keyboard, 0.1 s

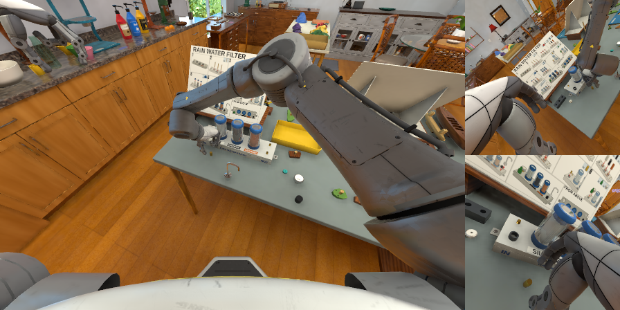R -103 528 485, 0 100 0, 64 0 77, 55, tips 13 15 134, 26 86 136, 7 86 136, -11 43 71. L -448 161 453, 0 100 0, -70 0 -71, 62, tips 12 -12 134, 26 -90 135, 6 -90 135, -11 -43 71. Base. Head 0 50. Camera 593, 0 77 64, 100 0 0

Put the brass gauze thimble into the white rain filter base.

R> a1 f11 w1 x20 thumb 0 3 0 index 0 -4 0 middle 0 -4 0
